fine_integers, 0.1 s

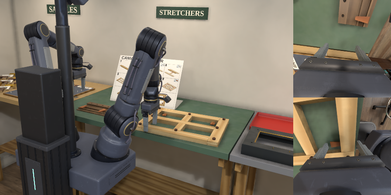R 293 -211 22, 0 -1 -100, -100 -8 0, 93. L 401 339 90, 0 0 -100, -100 -7 0, 88. Base. Camera -840 -816 560, 83 46 -30, 49 -87 2
29349,-21062,2171,23027,-21257,68,9341,40140,33937,8968,-22926,21435,12,8843,0,0,0

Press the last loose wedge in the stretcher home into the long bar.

29490,-21070,1611,23033,-21281,31,9341,40154,33919,8960,-22919,21430,25,8843,0,4,-1
